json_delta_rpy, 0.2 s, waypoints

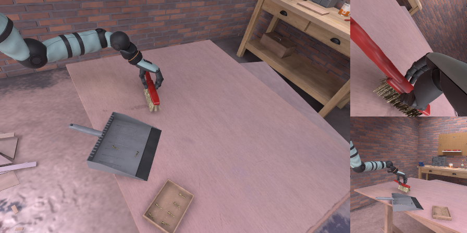R 601 -52 907, -1 -32 -95, 97 -24 7, 30, tips 14 24 124, 22 68 125, 5 69 125, -12 65 122, -32 64 109. Base. Camera 222 -725 1536, 44 53 -72, 85 -51 15

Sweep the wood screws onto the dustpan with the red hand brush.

{"arm": {"position": {"x": 9.2, "y": 10.7, "z": -25.1}, "rotation": {"roll": 0.1, "pitch": -0.3, "yaw": 0.1}, "grip": 0.16, "thumb": {"thumb_x": 4.1, "thumb_y": 39.1, "thumb_z": -16.1}, "index": {"index_x": -1.9, "index_y": -22.1, "index_z": -7.0}, "middle": {"middle_x": 0.0, "middle_y": -13.9, "middle_z": -5.6}, "ring": {"ring_x": 1.0, "ring_y": -6.9, "ring_z": -2.0}, "little": {"little_x": -0.2, "little_y": 0.2, "little_z": 0.0}}, "base": {"forward": 0.0, "left": -0.4, "turn_left": 0.0}}
